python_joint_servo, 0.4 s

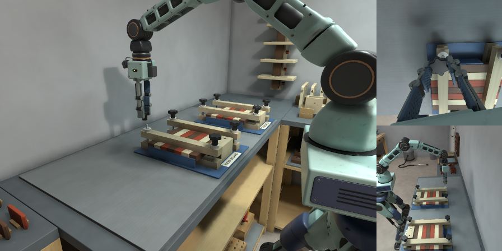R joints 17 47 10 67 -8 66 -12, 641 -122 170, 1 0 -100, 9 -100 0, 35. Torso joints 366. Base. Camera 147 590 401, 38 -87 -32, -92 -40 0
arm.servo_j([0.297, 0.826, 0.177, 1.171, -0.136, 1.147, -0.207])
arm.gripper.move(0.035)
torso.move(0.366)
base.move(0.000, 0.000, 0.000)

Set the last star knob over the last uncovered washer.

arm.servo_j([0.315, 0.837, 0.181, 1.188, -0.144, 1.121, -0.256])
arm.gripper.move(0.000)
